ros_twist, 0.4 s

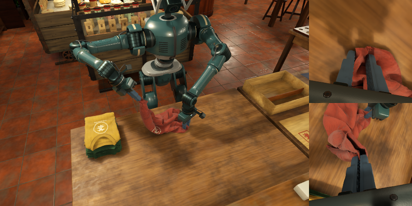R 430 -306 1063, 18 56 -81, 64 56 53, 2. L 483 -49 814, 1 0 -100, 43 -90 0, 20. Base. Camera 1132 -439 1691, -70 22 -68, 31 95 -2

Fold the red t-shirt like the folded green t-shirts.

right_twist: {linear: {x: 0.000, y: 0.000, z: 0.000}, angular: {x: 0.00, y: 0.00, z: 0.00}}
right_gripper: {position: 0.000}
left_twist: {linear: {x: 0.005, y: -0.011, z: 0.000}, angular: {x: -0.02, y: 0.01, z: 0.00}}
left_gripper: {position: 0.010}
cmd_vel: {linear: {x: 0.000, y: 0.000}, angular: {z: 0.000}}
